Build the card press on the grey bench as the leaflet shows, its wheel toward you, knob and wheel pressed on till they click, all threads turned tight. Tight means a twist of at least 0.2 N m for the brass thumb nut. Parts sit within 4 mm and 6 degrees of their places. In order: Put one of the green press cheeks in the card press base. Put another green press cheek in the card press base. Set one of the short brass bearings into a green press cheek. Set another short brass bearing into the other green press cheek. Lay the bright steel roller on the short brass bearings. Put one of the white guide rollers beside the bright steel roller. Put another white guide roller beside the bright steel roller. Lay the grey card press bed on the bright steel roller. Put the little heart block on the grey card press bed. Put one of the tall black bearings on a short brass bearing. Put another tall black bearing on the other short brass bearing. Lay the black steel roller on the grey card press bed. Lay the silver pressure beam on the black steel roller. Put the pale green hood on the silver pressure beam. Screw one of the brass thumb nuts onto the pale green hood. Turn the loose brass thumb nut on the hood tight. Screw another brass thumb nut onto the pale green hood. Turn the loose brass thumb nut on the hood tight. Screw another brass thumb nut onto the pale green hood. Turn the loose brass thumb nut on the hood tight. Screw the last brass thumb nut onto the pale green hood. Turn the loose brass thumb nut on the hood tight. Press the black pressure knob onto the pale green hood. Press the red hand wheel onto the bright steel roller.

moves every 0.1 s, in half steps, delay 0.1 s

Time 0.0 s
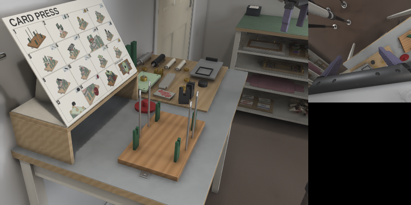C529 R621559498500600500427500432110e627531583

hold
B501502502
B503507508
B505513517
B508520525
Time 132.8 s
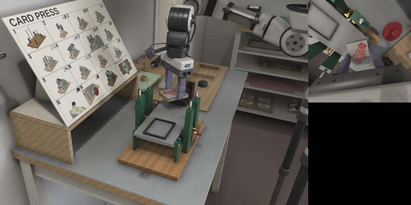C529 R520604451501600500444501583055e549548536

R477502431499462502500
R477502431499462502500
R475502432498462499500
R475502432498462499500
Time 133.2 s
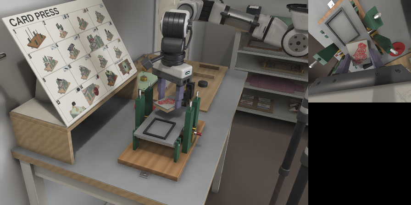C529 R515604436501600500423500564055e543549521

R475502432499462502500
R476504435499464502500
R483520452499474502500
R489534475499486502500
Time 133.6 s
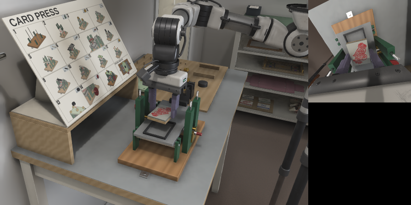C529 R510605423501600500409501542055e540551508

R496526492
R500510500
hold
R500500500
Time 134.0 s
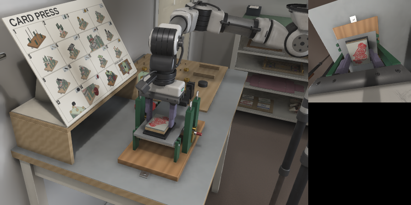C529 R510610421500600500408500538055e539553508

hold
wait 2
R500504500501500498500
R501510503
R502514501
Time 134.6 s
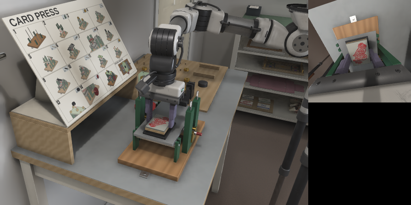C529 R510611421501600500408501539055e539554507

R500514500
hold
hold
hold
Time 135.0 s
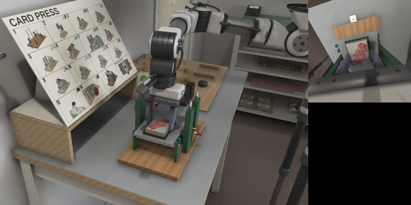C529 R510612421500600500408500538055e539554508

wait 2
R499504502
R497504503
R497504501
R498504499
R501504498
R501504498
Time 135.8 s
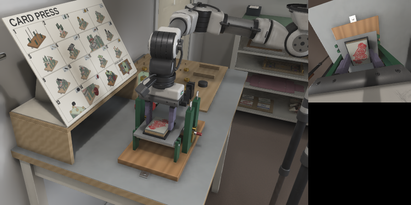C529 R509612421500600500408501539055e539554507

R503504499
hold
R504504499
R504504501
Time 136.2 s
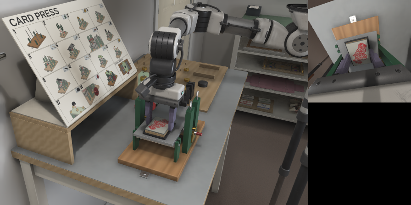C529 R510612420500600500408500539055e539554507

R503504503
R502504505
hold
R501504504
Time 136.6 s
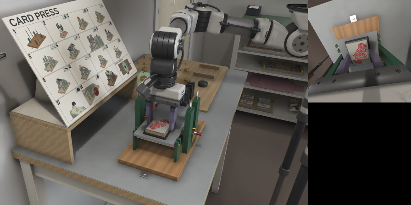C529 R510612421500600499408500539055e539554508

R499504504
R497504503
R496504501
hold
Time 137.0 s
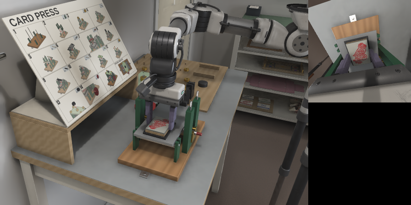C529 R510612421501600500408501538055e539554508

R499502497
R501502498
hold
hold
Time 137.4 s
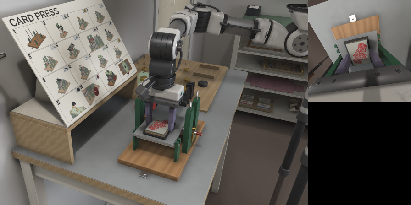C529 R510613421501600500408501539055e539555507

hold
R502500501500500500513
hold
R500500500
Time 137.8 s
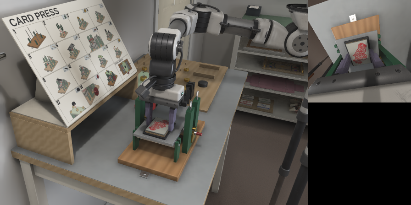C529 R510613421501600500408501539055e539555507

hold
hold
hold
R500490500
R500470500
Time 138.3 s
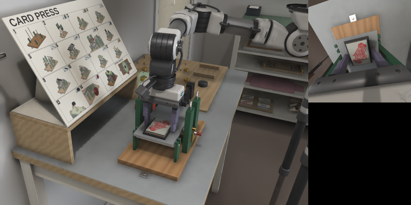C529 R510612421501600500408501539068e539554507

R504448512500500500496
R511428529
R522438558500500500489
R531468582
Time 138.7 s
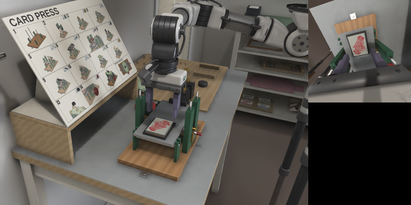C529 R512600427501600500408501539057e541548513

R536498599501500498493e528502598
R538512604e533514602
R538516604501502498495
R538518604
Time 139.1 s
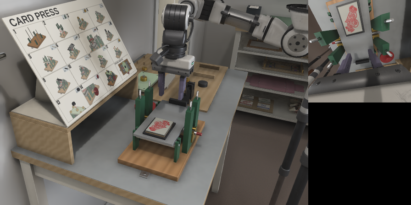C529 R519600448501600500408501539045e548549535

R538518604500500500496
R538518604
R538516604
R538516604
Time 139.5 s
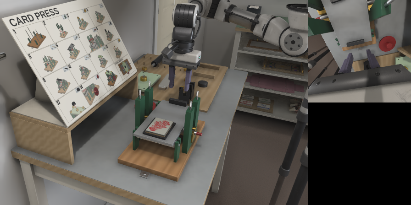C529 R527604470500600499408501539041e561551555

R538516604
R538518604503502499500
R536516603e589524568
R536516603e596526565
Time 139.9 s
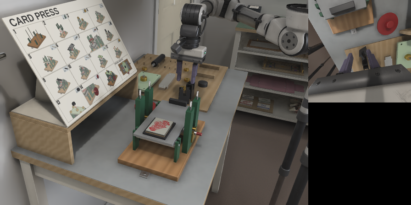C529 R535607491500600500408500540041e579555571

R533522594
R528534577
R520532553
R509518524
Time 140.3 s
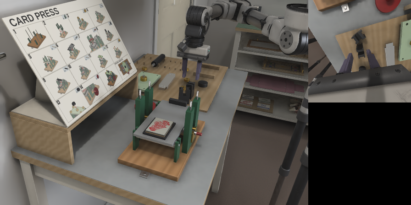C529 R540613508500600500408500540041e596560580

R502504505500500500500
hold
hold
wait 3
R499520502
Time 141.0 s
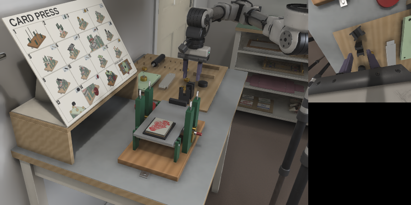C529 R541613509500600500408500540041e597560580

R501540503
R501548503
R500542500
R500534500
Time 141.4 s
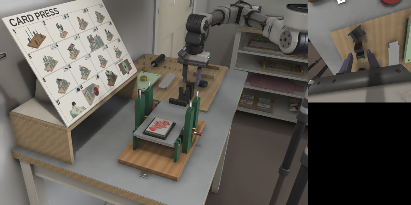C529 R541621509500600500408501540041e597565581

R500526500
R500514500
hold
hold
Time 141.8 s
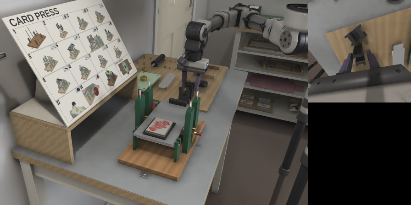C529 R541625509500600500408500540041e598566581

R500500500500500500470
hold
hold
hold
hold
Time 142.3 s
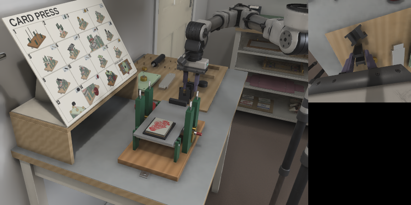C529 R541625509500600500408500540025e598566581

hold
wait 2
R500482500
R500458500
R499430497
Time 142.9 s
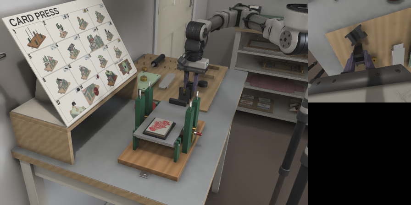C529 R541623509500600500408500540025e598564581

R497410490
R493406472
R487412451e450456474
R482430430
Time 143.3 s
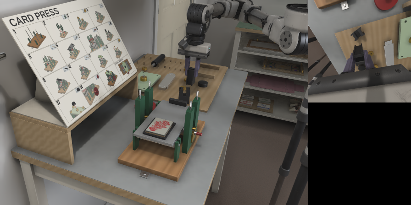C529 R540605505500600500408500540025e592554578

R476446416
R473460406
R472464404500498500500
R465466405
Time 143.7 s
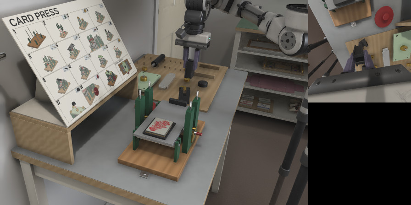C529 R535594487501600500408501540025e575546566

R460466408
R451466414
R446464418
R438464422
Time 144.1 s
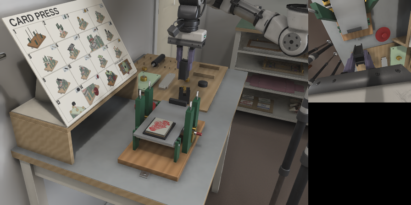C529 R526587468501600500408501539025e560540549

R432464426
R428466431497498501500
R425466436
R421472439
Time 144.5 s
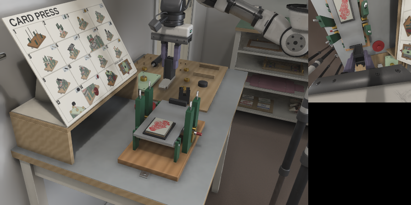C529 R512580453501600500408502538025e551536531

R426480443
R445508458
R466534476
R482550490
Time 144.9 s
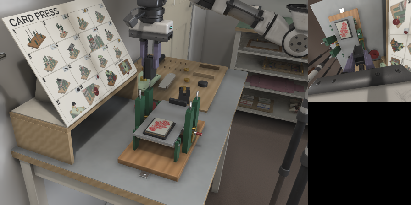C529 R499578442501600500408501538025e545537518

R492546497
R499530502
hold
hold
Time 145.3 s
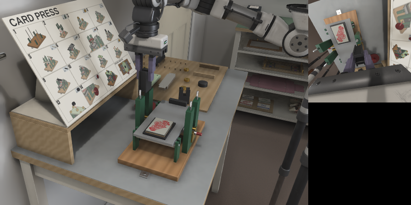C529 R498586441501600500408501538025e545540519

hold
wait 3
R500504500
R498508499
R498512499502500501500
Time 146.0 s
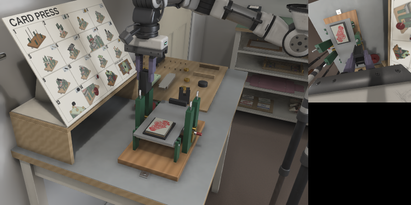C529 R498587441501600500408501538025e544541519

R500512500
R500512500
R500512500
R500508500
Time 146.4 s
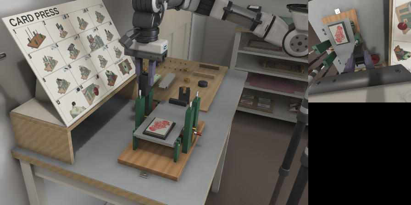C529 R498590441501600500408500538025e544542519

hold
hold
R500526500
R500554500
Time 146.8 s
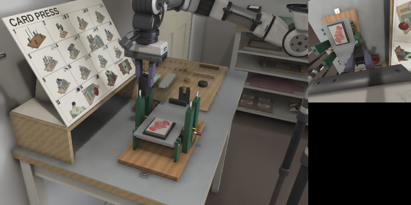C529 R498592441500600500408500538025e544543519

R500568500
R500564500
R500552500
R500540500
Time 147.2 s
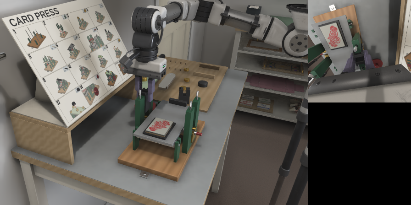C529 R498605441501600500408500538025e543549521

R500530500
R500524500
hold
hold
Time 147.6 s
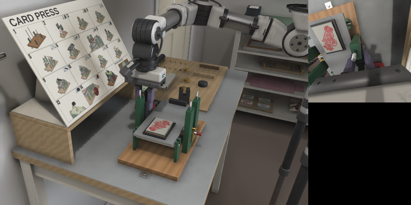C529 R498610441500600500408500538025e542551521

R500502500
hold
R500502500500500500514
hold
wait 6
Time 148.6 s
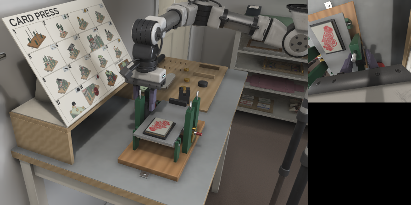C529 R498610441500600500408500538039e542551521

R500496500
R500480500
R500460500e503486499
R500432500e505474498
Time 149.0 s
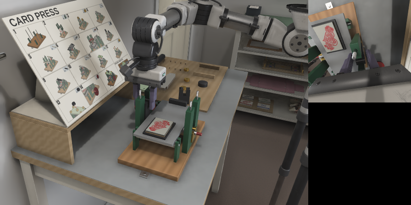C529 R498606441500600500408500538039e543550521

R501412503500502500500e508462496
R512408515500510500500
R521422531500520500500
R529456546500528500500
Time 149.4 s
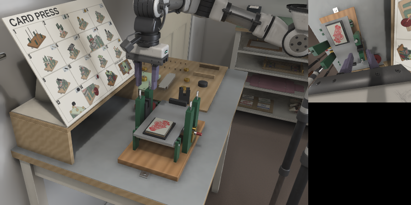C529 R500588445500600500411500545039e545541523

R534492554501532498500
R539520558501536498500
R539530558501536498500
R539534558500536500500
